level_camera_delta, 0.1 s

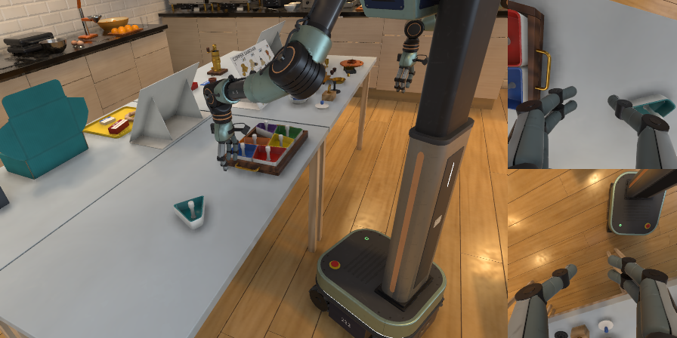R 602 513 1411, 0 100 0, -72 0 -70, 44, tips 0 -31 145, 12 30 147, -12 30 146. L -124 566 969, 1 100 1, -27 1 -96, 45, tips 0 31 146, 12 -30 146, -12 -30 147. Base. Camera 686, -4 53 85, 100 7 0

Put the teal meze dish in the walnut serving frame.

R500500500500500500501t500500500i500500500m500500500 L458500449500488501501t500500500i500500500m500500500 B500500500
